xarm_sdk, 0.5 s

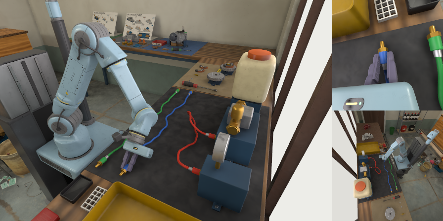R 436 -61 868, 2 -78 -63, -100 -3 0, 16. Base. Camera 787 -388 1405, -40 73 -55, 88 47 -1
arm.set_servo_cartesian([436.4, -61.1, 867.7, -179.7, -50.9, -88.7])
arm.set_gripper_position(186)
base.move(0.0, 0.0, 0.0)

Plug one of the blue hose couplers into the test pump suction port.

arm.set_servo_cartesian([444.4, -47.3, 914.7, -179.8, -51.0, -84.1])
arm.set_gripper_position(4)
base.move(0.0, -0.1, 0.0)
